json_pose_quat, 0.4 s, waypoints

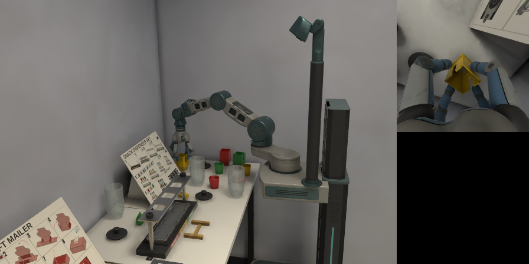R 668 -257 85, 0 0 -100, 94 -33 0, 71, tips 0 -45 157, 36 0 161, 0 45 157, -36 0 161. Base. Camera -6 1796 851, 26 -93 -28, -97 -26 -4
{"arm": {"position": [0.668, -0.257, 0.085], "rotation": [0.001, 0.815, 0.579, 0.001], "gripper": 0.071, "thumb": [0.000, -0.045, 0.157], "index": [0.036, 0.000, 0.161], "middle": [0.000, 0.045, 0.157], "ring": [-0.036, 0.000, 0.161]}, "base": [0.000, 0.000, 0.000]}

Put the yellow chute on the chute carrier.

{"arm": {"position": [0.668, -0.257, 0.090], "gripper": 0.072, "thumb": [0.000, -0.046, 0.157], "index": [0.029, 0.000, 0.161], "ring": [-0.029, 0.000, 0.161]}}
